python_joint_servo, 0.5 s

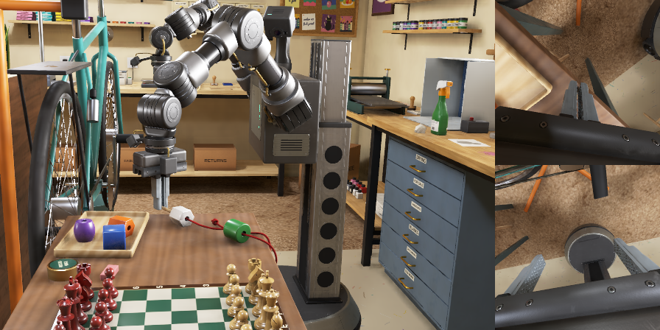R joints 144 -8 -116 86 -58 55 -172, 455 41 177, 0 0 -100, 0 -100 0, 110. L joints -35 145 -30 84 -11 48 -110, 447 661 25, 0 0 -100, -84 -54 0, 5. Torso joints 479. Camera 422 1855 393, -14 -96 -23, -99 13 3
right.servo_j([2.506, -0.141, -2.023, 1.501, -1.009, 0.962, -3.004])
right.gripper.move(0.110)
left.servo_j([-0.605, 2.525, -0.518, 1.473, -0.199, 0.833, -1.924])
left.gripper.move(0.005)
torso.move(0.479)

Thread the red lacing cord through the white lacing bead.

right.servo_j([2.505, -0.142, -2.023, 1.502, -1.009, 0.960, -3.003])
left.servo_j([-0.610, 2.524, -0.220, 1.488, -0.512, 0.805, -1.884])
left.gripper.move(0.000)
